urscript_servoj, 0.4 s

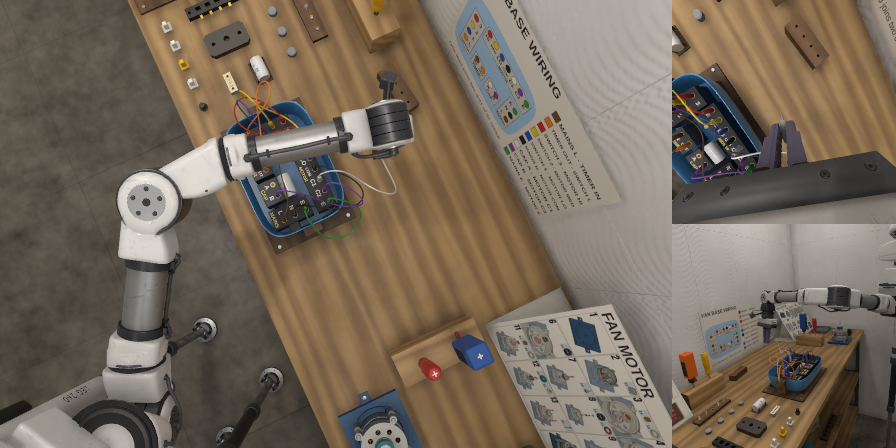R joints -34 104 94 77 -94 -87 95, 873 -28 1021, 15 11 -98, 67 -75 2, 9. Torso joints 672. Base. Camera 621 -109 1943, 8 5 -100, 58 -82 0
servoj([-0.5888, 1.8134, 1.6443, 1.3376, -1.6432, -1.5212, 1.6661])
rq_move(235)
set_torso([0.672])
set_base([0.000, 0.000, 0.0000])

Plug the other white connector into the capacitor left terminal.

servoj([-0.7133, 1.8137, 1.5906, 1.3779, -1.8192, -1.5886, 1.4819])
rq_move(255)
set_base([0.000, 0.000, -0.0002])
